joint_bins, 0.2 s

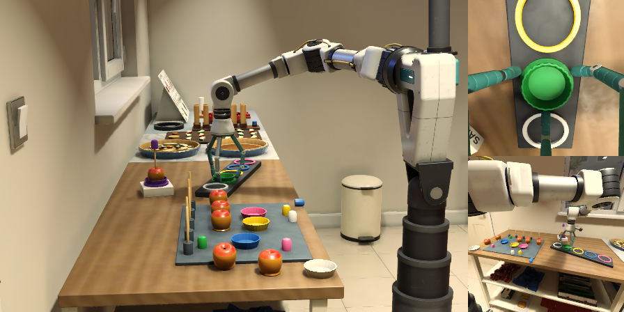R joints 105 68 -123 74 -80 71 51, 543 -500 838, 0 0 -100, -68 73 0, 81, tips 0 -47 199, 41 24 200, -41 24 200. Torso joints 335. Base. Camera 571 1597 1379, -3 -98 -22, -100 3 -1

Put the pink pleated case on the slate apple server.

133 129 129 130 127 134 126 128 128 125 128 130 129 128 126 129 128 128 128 128 128
